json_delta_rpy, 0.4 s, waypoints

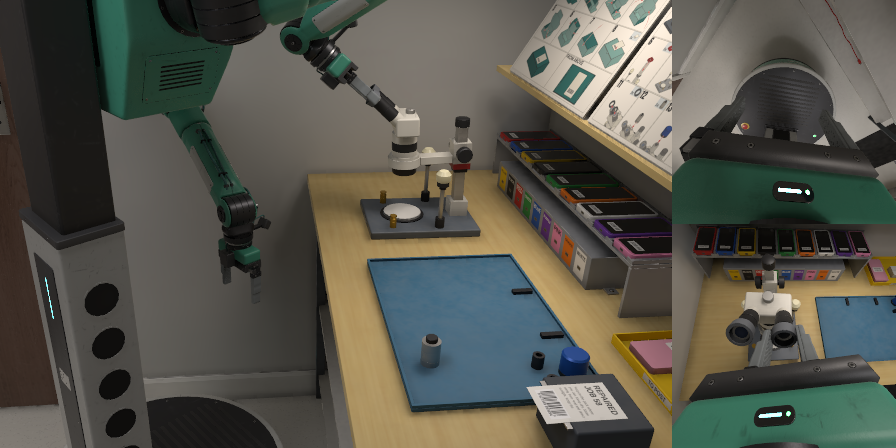R 528 -122 1116, 55 -52 -66, -54 -82 19, 34. L 271 46 651, 0 0 -100, 0 -100 0, 110. Base. Camera -518 -1132 1494, 62 66 -43, 74 -68 2

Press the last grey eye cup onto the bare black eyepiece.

{"right": {"position": {"x": -1.2, "y": 0.4, "z": 0.6}, "rotation": {"roll": -0.1, "pitch": -0.2, "yaw": 0.1}, "grip": 0.23}, "left": {"position": {"x": -1.8, "y": 0.5, "z": 0.5}}, "base": {"forward": -0.3, "left": 0.2, "turn_left": 0.0}}
